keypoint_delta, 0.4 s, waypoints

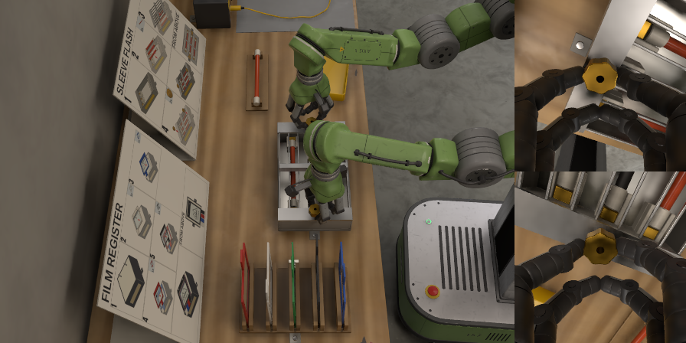R 71 1273 983, 0 100 0, -92 0 -40, 22, tips 19 -18 146, 18 19 146, -18 6 142, -18 -6 142. L 92 1273 725, 0 100 0, -38 1 92, 22, tips 18 18 147, 18 -20 146, -18 -6 142, -18 6 142. Base. Camera 1349, -4 84 54, 100 4 0

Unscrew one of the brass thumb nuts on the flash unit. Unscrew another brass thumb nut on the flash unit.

R490499486468499511532499492t500514495i500478491m500493497r500507497 L488500510490499468510499533t500484494i500520492m500507496r500493496 B500500500
